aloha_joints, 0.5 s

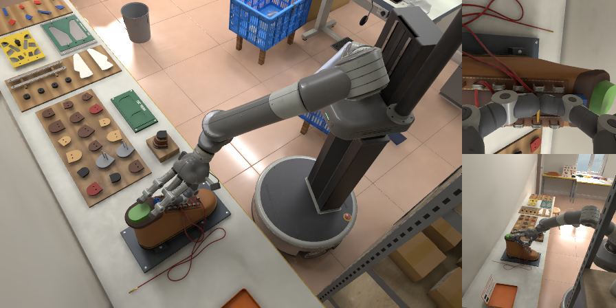R joints -58 54 -52 103 -53 -47 99, 733 296 189, 57 40 -71, 65 31 70, 0, tips 0 -11 157, 30 105 171, 0 9 161, -30 105 171. Torso joints 866. Base. Camera 701 771 1128, -16 -55 -82, -98 21 5
[-1.014, 0.935, -0.903, 1.799, -0.917, -0.812, 1.735, 0.00, 0.000, -0.011, 0.157, 0.030, 0.105, 0.171, 0.000, 0.009, 0.161, -0.030, 0.105, 0.171, 0.866, 0.000, 0.000, 0.000]

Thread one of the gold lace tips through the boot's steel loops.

[-0.972, 0.943, -0.895, 1.785, -0.910, -0.870, 1.745, 0.00, 0.000, -0.009, 0.156, 0.030, 0.104, 0.171, 0.000, 0.003, 0.158, -0.030, 0.104, 0.171, 0.866, 0.000, 0.000, 0.000]
